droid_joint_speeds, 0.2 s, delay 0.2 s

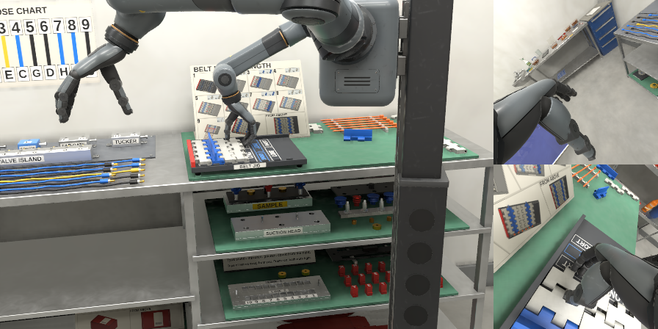R joints 40 82 -65 87 -96 79 -1, 446 -430 65, 34 3 -94, -89 -30 -33, 41, tips 17 18 124, 26 76 125, 6 76 124, -15 76 121. L joints 64 107 -60 105 -97 61 -135, 542 404 352, 0 0 -100, -92 -39 0, 96, tips 17 13 122, 29 -106 123, 6 -107 125, -18 -107 121. Torso joints 765. Base. Camera 38 1457 598, 19 -93 -31, -98 -18 -3

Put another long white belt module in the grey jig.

[0.01, -0.01, 0.00, -0.01, 0.00, 0.01, 0.00, 0.57, 0.000, 0.000, 0.000, 0.000, 0.000, 0.000, 0.000, 0.000, 0.000, 0.000, 0.000, 0.000, 0.00, 0.00, 0.00, 0.00, 0.00, 0.00, 0.00, 0.00, 0.000, 0.000, 0.000, 0.000, 0.000, 0.000, 0.000, 0.000, 0.000, 0.000, 0.000, 0.000, 0.000, 0.000, 0.000, 0.00]
